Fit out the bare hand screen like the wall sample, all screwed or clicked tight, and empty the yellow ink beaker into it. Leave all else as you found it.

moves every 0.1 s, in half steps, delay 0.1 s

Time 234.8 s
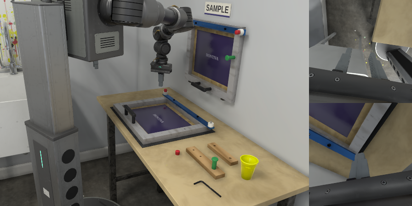C522 R511627628500600500406500534000e530531577 L412611660500600500535500406040e360519677

hold
hold
hold
R500502500 L497500495
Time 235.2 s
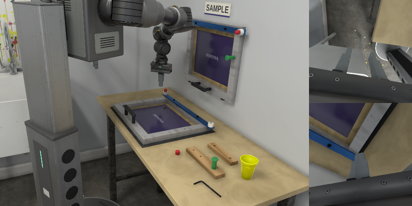C522 R511627628500600500406500534000e530531577 L412611660500600500535500406040e360519677

hold
hold
hold
B500500499
B500500490
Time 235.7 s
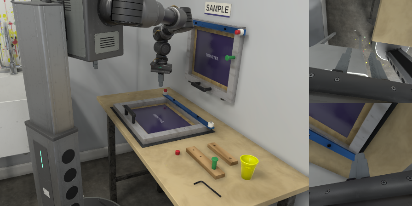C522 R511627628500600500406500534000e529531577 L412611660500600500535500406040e359519677

B500500473
L504500499 B500500456
B500500443
R507502495 L507498497 B500500436
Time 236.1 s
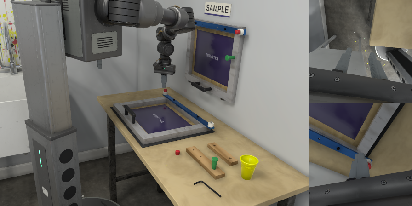C522 R517627621501600500409501541000e533531569 L421612660500600500528500404040e370519680

B500500434
B500500439
B500500448
R496498501 B500500462
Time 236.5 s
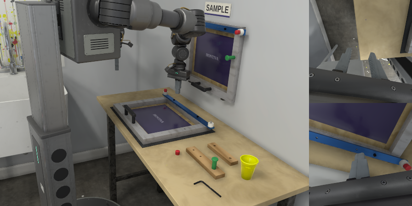C522 R534627599500600500419500558000e539531545 L448611655500600500509500400040e401519686

B500500478
R497500504 L498500502
L495500503
hold
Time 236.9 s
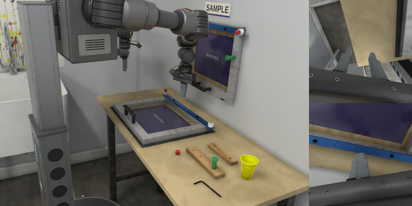C522 R539627589500600500423500564000e539531535 L457611652500600500501500400040e413519687

L498500500
hold
R502500498
hold
